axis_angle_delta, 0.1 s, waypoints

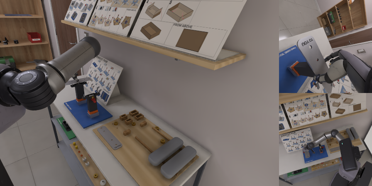R 609 5 196, 21 -19 -96, 67 74 0, 33, tips 14 7 105, 13 67 105, 6 38 53, -9 36 47. Base. Camera -325 -523 655, 88 9 -47, 13 -99 5

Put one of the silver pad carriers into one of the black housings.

position: 0.2 0.2 -0.2; rotation: -0.47 -0.88 0.00 1.5; gripper: 1.8; thumb: 0.1 2.1 -0.2; index: 0.2 -2.1 -0.4; middle: 0.0 0.0 0.0; ring: 0.0 0.0 0.1
base: 0.0 0.0 0.0
